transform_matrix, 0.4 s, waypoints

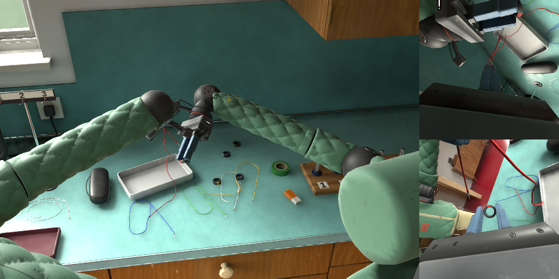R 777 178 162, -69 55 -47, 71 42 -56, 28. L 813 234 258, 73 -14 -67, -31 81 -50, 0. Camera -200 372 889, 80 -22 -56, -28 -96 -2
right matrix: 0.115 0.714 -0.691 0.777 0.723 0.417 0.551 0.178 0.681 -0.563 -0.468 0.162; gripper: 0.028
left matrix: -0.608 -0.312 0.730 0.813 -0.577 0.805 -0.137 0.234 -0.545 -0.504 -0.670 0.258; gripper: 0.000

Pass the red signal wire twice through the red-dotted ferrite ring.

right matrix: 0.115 0.714 -0.691 0.777 0.723 0.417 0.551 0.179 0.681 -0.563 -0.468 0.162; gripper: 0.018
left matrix: -0.499 -0.299 0.814 0.808 -0.474 0.880 0.033 0.223 -0.726 -0.369 -0.581 0.245
